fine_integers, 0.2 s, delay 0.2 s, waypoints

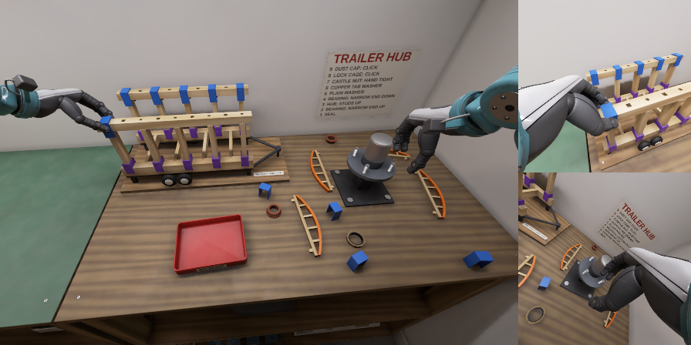R 500 -282 241, 0 0 -100, 100 0 0, 50, tips 15 14 124, 21 79 126, 4 79 125. L 603 413 231, 13 -57 -81, -98 -19 -2, 24, tips 17 -25 124, 21 -64 126, 4 -64 125. Base. Head 3 46. Camera 128 3 560, 70 4 -72, 5 -100 0
50043,-28238,24129,22237,22139,5,4983,1529,1442,12431,2119,7919,12561,446,7933,12491,60301,41253,23104,20588,-17113,6909,2417,1717,-2504,12423,2113,-6403,12553,369,-6441,12468,0,0,0,514,7996

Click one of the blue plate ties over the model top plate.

50213,-28129,24093,22239,22142,-27,4984,1500,1371,12433,2115,7923,12558,451,7920,12489,60269,41159,20531,20633,-17166,6588,980,2178,-7599,9626,1947,-2803,10653,454,-4747,11719,14,12,-4,427,7992
